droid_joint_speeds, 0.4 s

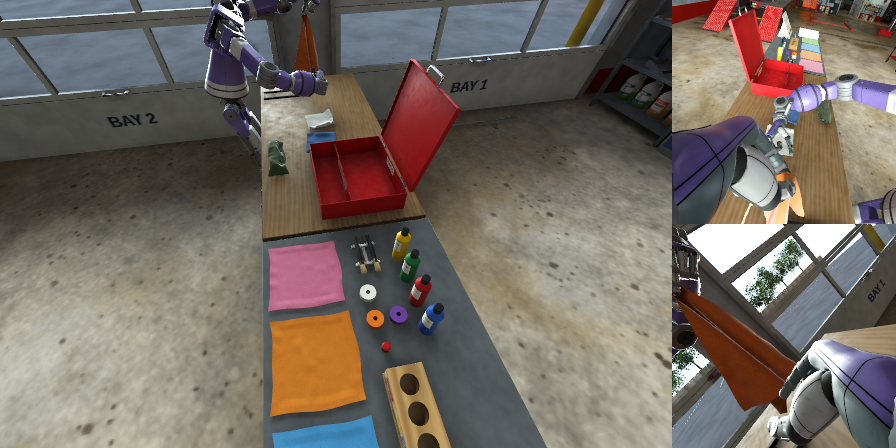R joints 67 56 -78 77 163 -68 -26, 404 -144 1051, -62 76 -20, 77 64 0, 13, tips 15 27 124, 15 67 125, 6 43 74, -10 40 66. L joints 103 21 -51 68 114 -108 9, 424 38 1306, -63 -4 -77, -35 90 24, 0, tips 16 -41 123, 18 -54 124, 6 -45 63, -10 -43 55. Torso joints 519. Base. Camera 262 -1851 1734, 10 64 -76, 98 -18 -2

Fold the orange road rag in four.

[-0.04, 0.05, 0.00, 0.08, 0.02, 0.11, 0.01, 0.86, 0.000, 0.000, 0.000, 0.000, 0.000, 0.000, 0.000, 0.000, 0.000, 0.000, 0.000, 0.000, -0.01, 0.09, -0.06, 0.10, 0.03, 0.11, 0.10, 1.00, 0.000, 0.000, 0.000, 0.000, 0.000, 0.000, 0.000, 0.000, 0.000, 0.000, 0.000, 0.000, 0.003, 0.000, 0.000, 0.000]
